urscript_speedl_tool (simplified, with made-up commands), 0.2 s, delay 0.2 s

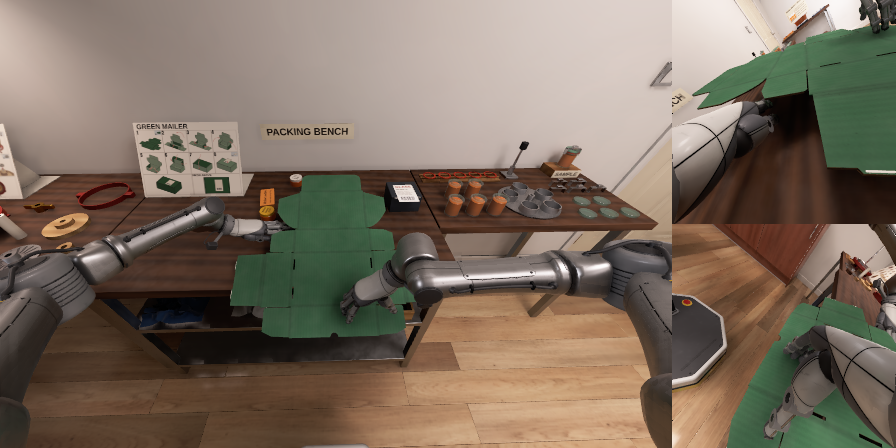R 94 604 323, 14 99 1, -99 14 -3, 104, tips 9 -10 133, 25 112 135, 6 113 135, -11 114 131. L -245 622 576, 19 98 8, -90 21 -38, 39, tips 30 -105 101, 29 -155 105, 5 -165 110, -19 -157 105. Base. Camera 1384, 0 66 75, 100 0 0

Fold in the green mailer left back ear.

right: speedl(in_tool([-0.005, -0.003, -0.011, 0.00, 0.00, 0.00]), a=5)
right: rq_move(0)
right: set_thumb([0.000, 0.000, 0.000])
right: set_index([0.000, 0.000, 0.000])
right: set_middle([0.000, 0.000, 0.000])
right: set_ring([0.000, 0.000, 0.000])
left: speedl(in_tool([0.009, -0.058, 0.015, 0.08, 0.05, 0.20]), a=5)
left: rq_move(157)
left: set_thumb([0.000, 0.000, 0.000])
left: set_index([0.000, -0.004, -0.009])
left: set_middle([0.000, 0.000, 0.000])
left: set_ring([0.000, 0.000, 0.000])
set_base([0.000, 0.000, 0.00])
